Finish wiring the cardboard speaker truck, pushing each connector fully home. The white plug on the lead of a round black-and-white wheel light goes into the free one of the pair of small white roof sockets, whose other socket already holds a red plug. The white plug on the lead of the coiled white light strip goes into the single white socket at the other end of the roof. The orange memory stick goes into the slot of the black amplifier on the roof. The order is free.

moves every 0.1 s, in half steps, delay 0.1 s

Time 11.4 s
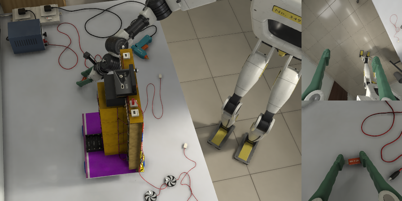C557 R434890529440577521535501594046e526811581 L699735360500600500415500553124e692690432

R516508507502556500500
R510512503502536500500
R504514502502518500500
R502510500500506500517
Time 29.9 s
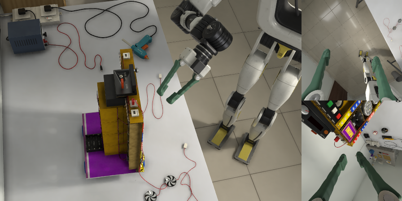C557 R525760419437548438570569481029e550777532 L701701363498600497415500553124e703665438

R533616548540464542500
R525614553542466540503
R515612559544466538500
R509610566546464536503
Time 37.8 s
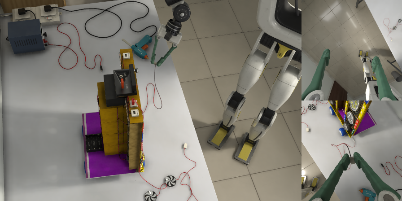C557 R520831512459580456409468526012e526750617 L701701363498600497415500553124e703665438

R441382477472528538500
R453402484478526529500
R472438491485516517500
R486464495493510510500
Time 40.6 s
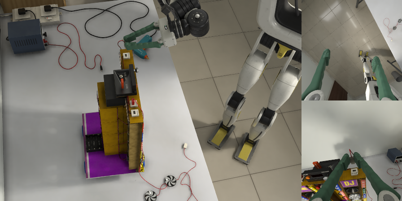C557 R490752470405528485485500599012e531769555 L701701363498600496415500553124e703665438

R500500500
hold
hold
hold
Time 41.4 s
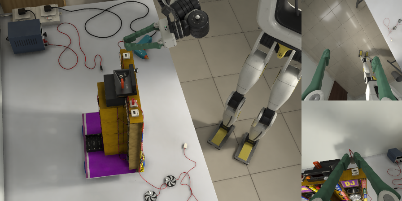C557 R490752470405527485484500599012e531768555 L701701363498600497415500553124e703665438

hold
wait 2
R500508502500500498500
R502516502
R504524502
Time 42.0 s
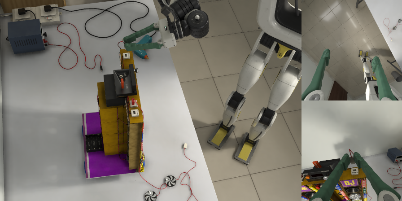C557 R491754470405528485484500599012e531769555 L701701363498600496415500553124e703665438

R504526502
R502520500
R502512500
R502506500500502498500
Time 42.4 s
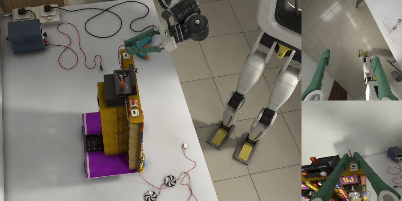C557 R491758471405528485484500599012e531770557 L701701363498600497415500553124e703665438

hold
hold
hold
hold
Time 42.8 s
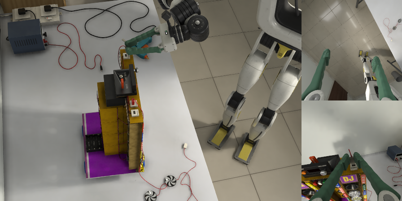C557 R491759471405529486485500599012e531770557 L701701363498600496415500553124e703665438

hold
hold
hold
hold
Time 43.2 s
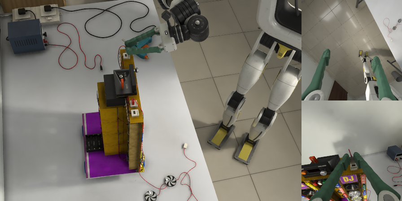C557 R491759471405529486485500599012e531770557 L701701363498600496415500553124e703665438

hold
hold
R500500500498500500500
R500506500496498500500
R502510502494498502500
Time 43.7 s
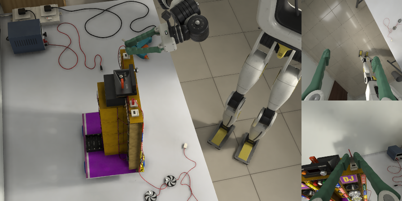C557 R491759471405529485485501599012e531770557 L701701363498600497415500553124e703665438

R500512502494498502500
R498510500
R496508498500500498500
R496508498
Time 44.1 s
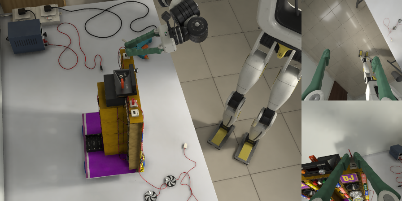C557 R491761471405527484484504599012e530769559 L701701363498600496415500553124e703665438

R496506498
R498504500
R498502502
R498502500
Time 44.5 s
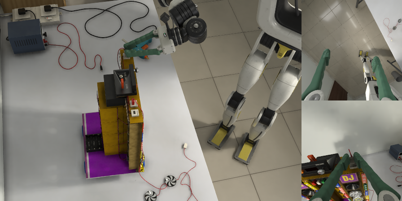C557 R491762471405528484484504599012e530769560 L701701363498600497415500553124e703665438

R498502500
R498502500500500502500
R500504500500500506500
R502504500501500512500
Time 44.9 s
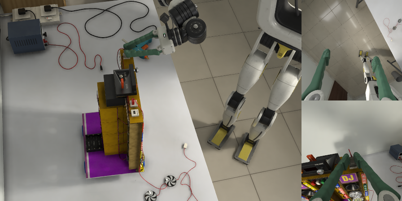C557 R490763471405527484484504599012e530769560 L701701363498600496415500553124e703665438

R502506500503500514500
R502506500503500514500
R502506500501500510500
R502506500500500506500
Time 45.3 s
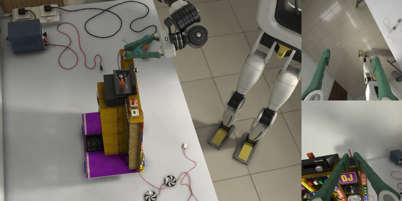C557 R491764471403516484484501599012e527764560 L701701363498600496415500553124e703665438

hold
hold
R500502500
R502498500
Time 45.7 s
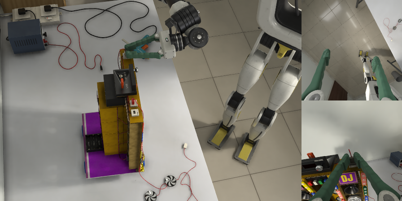C557 R491764471402515484484501599012e526762560 L701701363498600497415500553124e703665438

hold
R502496498
hold
hold
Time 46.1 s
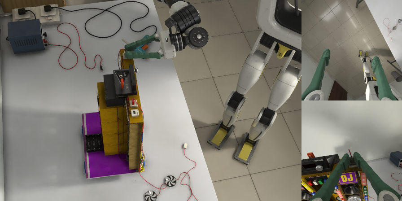C557 R491764471402515484484500599012e527763560 L701701363498600497415500553124e703665438

hold
hold
hold
R500502500
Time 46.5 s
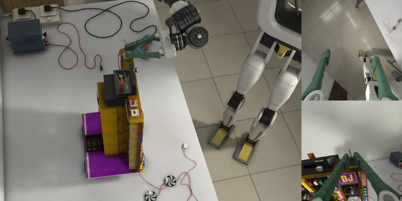C557 R491763471402515484484500599012e527762560 L701701363498600496415500553124e703665438

hold
hold
R500502500500500500510
R500504500500500500508
hold
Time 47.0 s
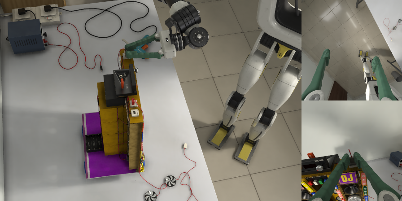C557 R491763471402515484484500599013e527762560 L701701363498600496415500553124e703665438

hold
hold
R504500502
R508498502
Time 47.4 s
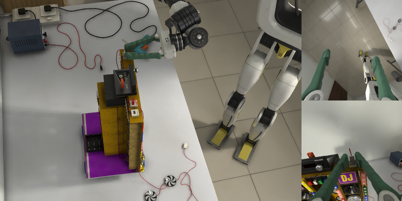C557 R491764471402515484484500599020e527762560 L701701363498600496415500553124e703665438

R516496501500498500500
R522494503500492502500
R530494502500484502500
R538494504500480500500
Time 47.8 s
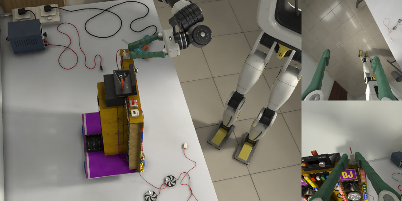C557 R495763471403514480480500598020e527763561 L701701363498600497415500553124e703665438

R554498499502476498500
R570504492504472498500
R579520476506472496500
R584536458510476493500
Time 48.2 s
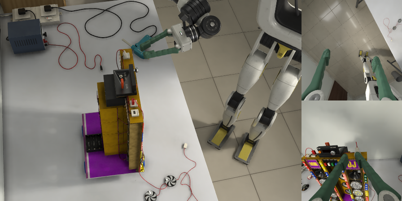C557 R508763470409516462461499592020e526766567 L701701363498600497415500553124e703665438

R583554444516482493500
R581564434518486493503
R576570430522488491500
R574574430523488489506
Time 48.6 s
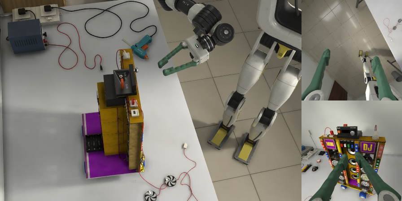C557 R526775458416526453450491586021e533773558 L701701363498600496415500553124e703665438

R568580430525490487500
R562584431525492487500
R553590433529494484500
R541598438531496482505
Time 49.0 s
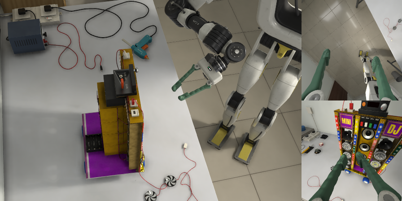C557 R540792443422543455443480580026e545782544 L701701363498600496415500553124e703665438

R525606447535498476500
R512612457537500472500
R507620472538498470500
R503622482540496468505
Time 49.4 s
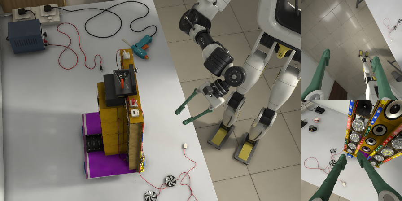C557 R545816432432566470438470573031e561788532 L701701363498600496415500553124e703665438

R511620487542490466500
R524614493542484466503
R532604500540480462500e544488458
R537594510536480458500e540484460
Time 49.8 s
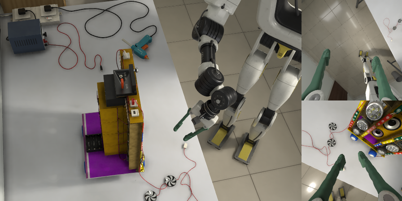C557 R549841430453588490425466556039e573788521 L701701363498600496415500553124e703665438

R537582522532480454500e528478464
R532564530525482451500e512468467
R526550533520486453500e497464474
R522538531514490461500e487466481
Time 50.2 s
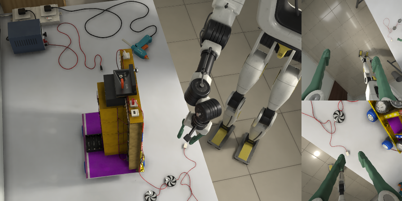C557 R556858435486599508409484539039e579782513 L701701363498600496415500553124e703665438

R515524523509494472500
R509512516505496482500
R504504508
R500502504500500498500
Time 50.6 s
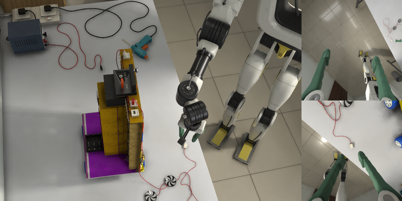C557 R559862439504599513406499534039e577776509 L701701363498600496415500553124e703665438

hold
hold
hold
R502512504502500498500 L498512496
R504534508504500498500e485512487 L496534492502500498500e485518487
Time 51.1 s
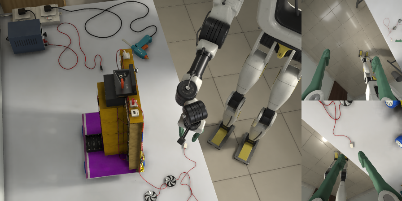C557 R559862439505599513406500534039e577776509 L701701363498600496415500553124e703665438

R507554510e475538481 L495554490504500498500e475528481
R504568508e473558479 L494566492e471534484
R493548490e475548477 L498546498e480522495
R496532492e477538477 L502534506e484520501
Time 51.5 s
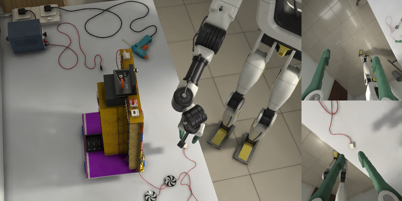C557 R561874442505599515406500534039e573783506 L700713361499600498415500553124e698671435

R498528498e479540479 L507530510e488524501
R496522494e481538479 L509524510e490522505
R495514490498500500500e495554486 L506518506498500500500e492522508
R495500490e510552491 L502504504498500502500e497512510
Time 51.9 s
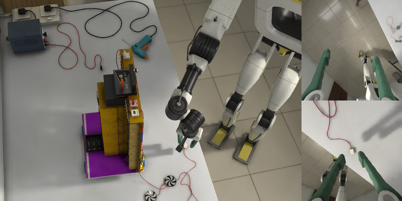C557 R560881441505599514406500534039e568793502 L701720362499600497415500553124e696676435

R496494494 L500494504
hold
L502502502
R502506504500500500500
